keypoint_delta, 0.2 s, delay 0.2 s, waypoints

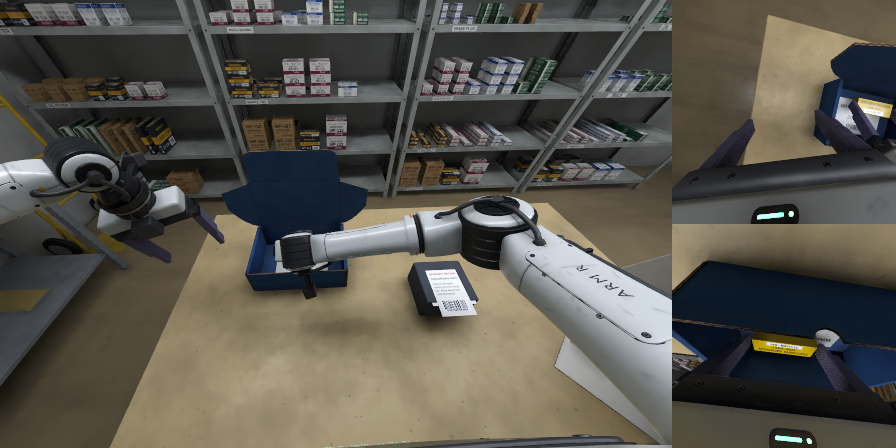R -76 521 407, -4 78 63, -100 -1 -5, 121. L -337 416 331, 4 98 22, 92 -12 37, 112. Base. Camera 557, 0 72 70, 100 0 0

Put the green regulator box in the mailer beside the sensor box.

R520409503502501497502501501 L501500500 B499500500
